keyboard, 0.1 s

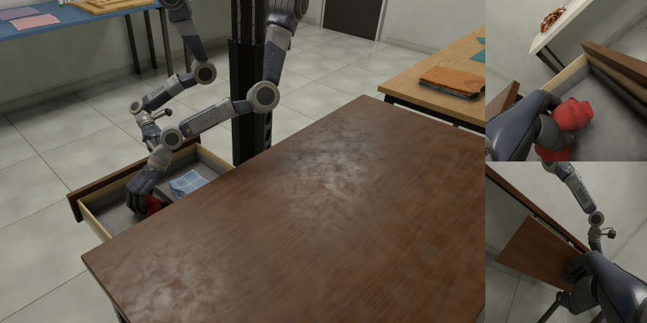R -303 804 1131, 28 81 -51, 39 -59 -71, 22, tips 15 28 124, 21 65 125, 4 65 125, -12 66 122, -28 68 109. L -322 783 843, -6 100 -6, 72 8 69, 19, tips 16 -28 125, 21 -62 125, 4 -62 125, -13 -57 122, -28 -58 109. Base. Camera 835, -1 59 81, 100 1 0

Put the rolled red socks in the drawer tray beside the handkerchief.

L> a3 f7 s3 x4
